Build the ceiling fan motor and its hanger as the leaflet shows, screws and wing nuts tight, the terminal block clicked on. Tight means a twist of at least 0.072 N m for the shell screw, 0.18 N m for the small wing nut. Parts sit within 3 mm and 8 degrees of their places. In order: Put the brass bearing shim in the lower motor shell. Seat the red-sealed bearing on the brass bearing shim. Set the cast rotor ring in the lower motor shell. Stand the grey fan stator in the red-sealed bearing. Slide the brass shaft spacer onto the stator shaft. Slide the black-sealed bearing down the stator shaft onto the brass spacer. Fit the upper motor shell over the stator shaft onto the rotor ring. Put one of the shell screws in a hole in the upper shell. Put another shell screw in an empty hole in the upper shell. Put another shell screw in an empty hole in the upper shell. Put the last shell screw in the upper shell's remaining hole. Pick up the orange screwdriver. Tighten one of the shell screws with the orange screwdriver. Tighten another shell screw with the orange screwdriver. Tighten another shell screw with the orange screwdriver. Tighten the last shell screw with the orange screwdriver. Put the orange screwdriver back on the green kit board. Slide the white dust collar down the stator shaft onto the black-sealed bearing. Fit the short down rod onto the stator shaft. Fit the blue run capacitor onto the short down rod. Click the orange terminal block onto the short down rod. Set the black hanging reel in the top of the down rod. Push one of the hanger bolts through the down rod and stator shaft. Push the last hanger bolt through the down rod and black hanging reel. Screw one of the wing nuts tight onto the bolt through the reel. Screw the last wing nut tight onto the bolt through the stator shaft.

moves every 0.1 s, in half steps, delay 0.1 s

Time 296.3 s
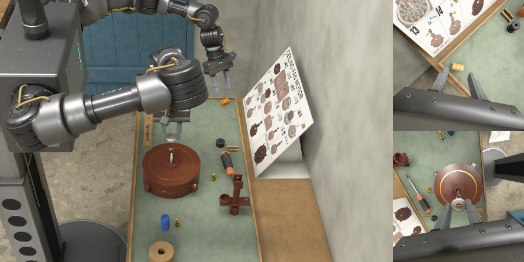C543 R491773534500600500400500495033e500677480 L538806636525590464419499442046e462728672

hold
hold
hold
hold
R498506499
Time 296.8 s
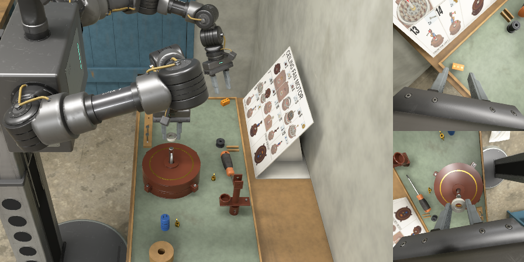C543 R491773534500600500400500495033e500677480 L538806636525590464419499442046e462728672

R498514499
R500524500
R501530498
R501534498
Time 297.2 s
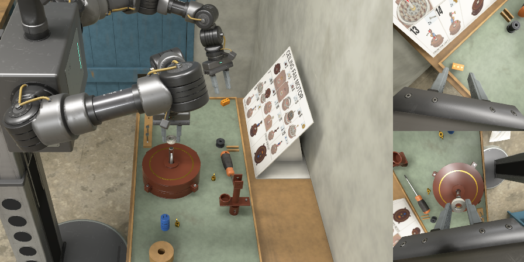C543 R491778534500600500400500495033e501681480 L538806636525590464419499442046e462728672

R500532500
R500526500e502512507
R498518499e503510505
R500516500e503514503
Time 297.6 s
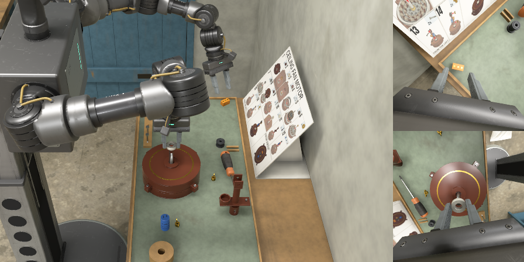C543 R491784534500600500400500495033e502685481 L538806636525590464419499442046e462728672

R500520500e503518503
R498530499e503522503
R500540500e504532506
R500550500e504538508
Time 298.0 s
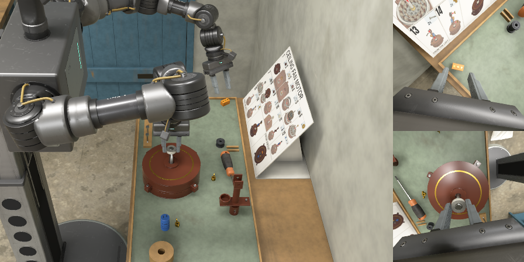C543 R491790534500600500400500495033e503690482 L538806636525590464419499442046e462728672

R500552500
R500544500 L500500500
R500528500
R500516500
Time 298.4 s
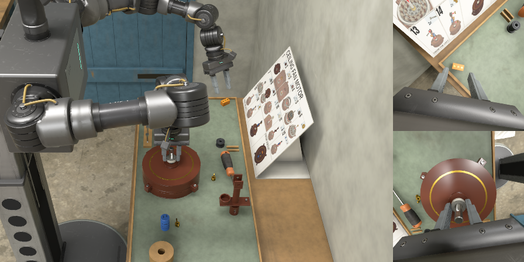C543 R491799534500600500400500495033e503697484 L538806636525590464419499442046e462728672

R500508500
hold
hold
hold
R500500500500500500510
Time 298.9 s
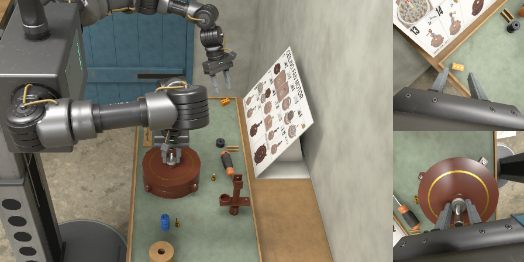C543 R491800534500600500400500495033e503698484 L538806636525590464419499442046e462728672

hold
hold
hold
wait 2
R498494499
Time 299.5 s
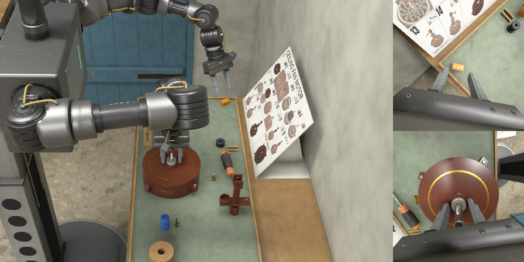C543 R491800534500600500400500495043e503698484 L538806636525590464419499442046e462728672

R498482499
R501464498
R500444500
R503426497500494500500
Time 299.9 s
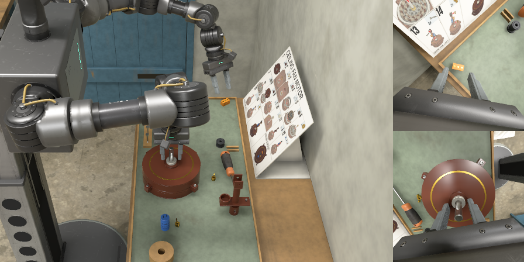C543 R491793534500600500400500495043e503693483 L538806636525590464419499442046e462728672

R511416493500484500500e492428480
R524414483500468500500e489424469
R543418472500452500500e485424455
R562428457499438502500
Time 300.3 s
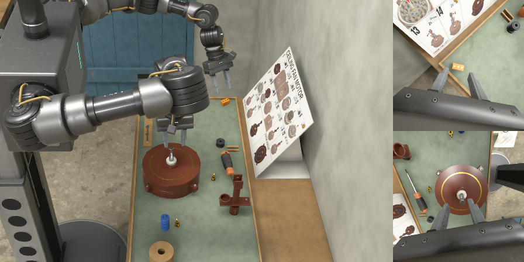C543 R496775530501600500404501473043e500677476 L538806636525590464419499442046e463728672

R579440445499432502500
R587454440500430500500
R592464437500428500500
R592474437500428500500e488474465
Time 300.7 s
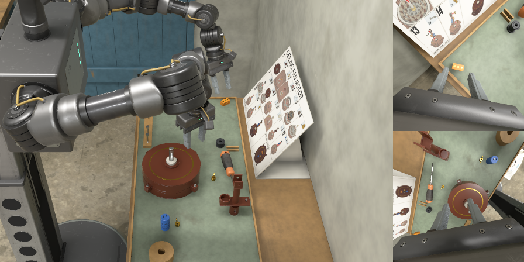C543 R514765518500600500429500430043e497669465 L538806636525590464419499442046e462728672

R594482436500428500500e491480476
R594496436501428498500e496492486
R591514439501428498500e505516491
R579532445501434498500e515540492
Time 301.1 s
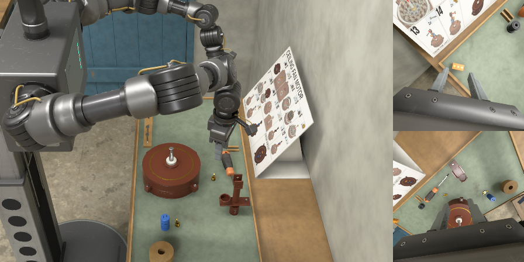C543 R533763505499600500474500403043e497668461 L538806636525590464419499442046e462728672

R560550458500446500500e521556494
R535550476501462498500e517548499
R516540488499478497500
R503522497
